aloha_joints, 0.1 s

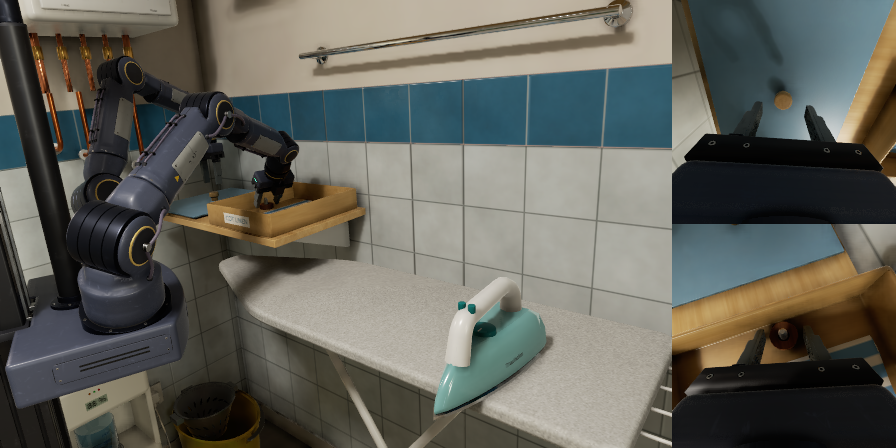R joints -44 71 -16 52 -139 -54 102, 507 296 1039, -6 64 -77, 100 10 0, 54. L joints 21 20 -20 78 -9 70 -18, 406 527 1091, 0 0 -100, 33 -94 0, 61. Torso joints 588. Base. Camera 43 -1079 1354, 43 86 -27, 88 -47 -8
[0.369, 0.349, -0.344, 1.370, -0.161, 1.219, -0.306, 0.55, -0.776, 1.239, -0.273, 0.912, -2.427, -0.943, 1.776, 0.50, 0.588, 0.000, 0.000, 0.000]

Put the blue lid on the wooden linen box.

[0.369, 0.349, -0.344, 1.369, -0.160, 1.219, -0.306, 0.55, -0.778, 1.234, -0.275, 0.913, -2.427, -0.948, 1.779, 0.50, 0.588, 0.000, 0.000, 0.000]
